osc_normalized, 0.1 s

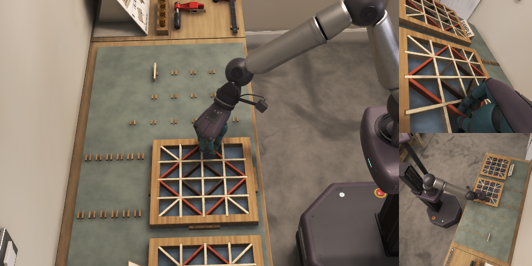R 611 70 46, 4 3 -100, 69 73 5, 1, tips 15 38 124, 23 55 126, 7 54 125, -11 43 56, -22 42 51. Base. Camera 658 1019 1254, -1 -64 -77, -100 3 -2

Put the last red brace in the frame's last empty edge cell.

[0.003, -0.004, -0.015, 0.000, 0.000, 0.000, 1.00, 0.000, 0.000, 0.000, 0.000, 0.000, 0.000, 0.000, 0.000, 0.000, 0.000, 0.000, 0.000, 0.000, 0.000, 0.000, 0.000, 0.000, 0.000]
